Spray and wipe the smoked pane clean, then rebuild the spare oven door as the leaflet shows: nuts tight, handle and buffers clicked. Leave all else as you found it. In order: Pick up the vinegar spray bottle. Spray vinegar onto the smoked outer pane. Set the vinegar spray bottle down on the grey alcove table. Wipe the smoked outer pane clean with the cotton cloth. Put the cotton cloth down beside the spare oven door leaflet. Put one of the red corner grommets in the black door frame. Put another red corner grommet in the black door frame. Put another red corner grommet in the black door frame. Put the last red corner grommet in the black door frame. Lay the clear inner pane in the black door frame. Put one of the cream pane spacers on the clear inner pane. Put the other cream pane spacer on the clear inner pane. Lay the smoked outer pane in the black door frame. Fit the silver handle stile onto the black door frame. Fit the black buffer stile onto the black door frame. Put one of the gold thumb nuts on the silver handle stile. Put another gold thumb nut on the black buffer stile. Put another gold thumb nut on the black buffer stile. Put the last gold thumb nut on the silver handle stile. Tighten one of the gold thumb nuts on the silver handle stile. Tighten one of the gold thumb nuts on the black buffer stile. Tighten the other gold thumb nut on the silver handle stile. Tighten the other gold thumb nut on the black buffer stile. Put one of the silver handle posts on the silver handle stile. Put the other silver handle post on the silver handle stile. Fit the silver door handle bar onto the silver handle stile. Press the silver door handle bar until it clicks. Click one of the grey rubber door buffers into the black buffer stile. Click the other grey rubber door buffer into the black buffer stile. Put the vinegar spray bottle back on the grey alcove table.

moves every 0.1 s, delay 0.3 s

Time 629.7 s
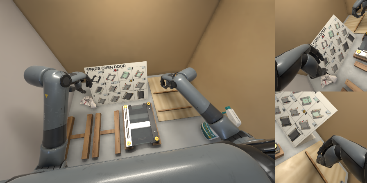C555 R544644363500600501438499579009t517533624i524558625m506559625r487542557e599601264 L429611339500600500471500404026t517474623i525432624m506432624r487459567e422614244

R482501440499466501500
R482501439498466501500e515485488
R481501439498466500500e511487492
R481502441499466500500e509489496
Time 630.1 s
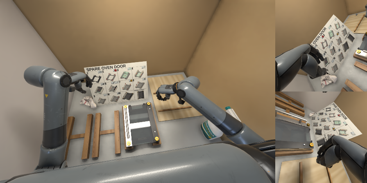C555 R537644336500600501408499538009t517533624i524558625m506559625r487542557e609593255 L429611339500600500471500404026t517474623i525432624m506432624r487459567e422614244

R482505443499467500500
R485512450499471500500
R489519461499476501500
R492521473498482501500
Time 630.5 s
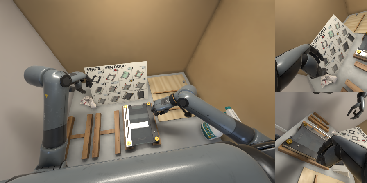C555 R529645310500600500401500489009t517533624i524558625m506559625r487542557e613588252 L429610339500600500471500404026t517474623i525432624m506432624r487459567e422614244

R494518482499488500500
R497511491
R499504496500498500500
hold
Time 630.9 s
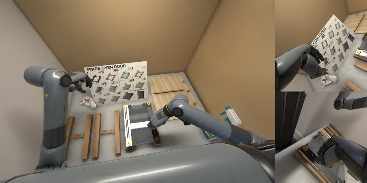C555 R525653297500600499408499461009t517533624i524558625m506559625r487542557e612589253 L429610339500600500471500404026t517474623i525432624m506432624r487459567e422614244

R500500500
hold
hold
hold
R501500498
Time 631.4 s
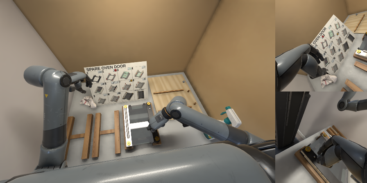C555 R525654296500600499409499460009t517533624i524558625m506559625r487542557e612590253 L429610339500600500471500404026t517474623i525432624m506432624r487459567e422614244

R502501496
R502502495
R502502495
R501501495t500508498m500497499r500501500
R501501495
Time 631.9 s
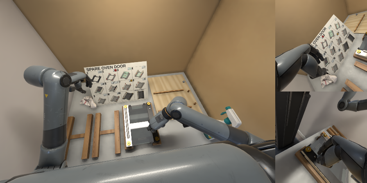C555 R525654295500600499408499460009t517533624i524558625m506559625r487542557e613589252 L429610339500600500471500404026t517474623i525432624m506432624r487459567e422614244

R501503496
R501504498
R500505499
R500505500
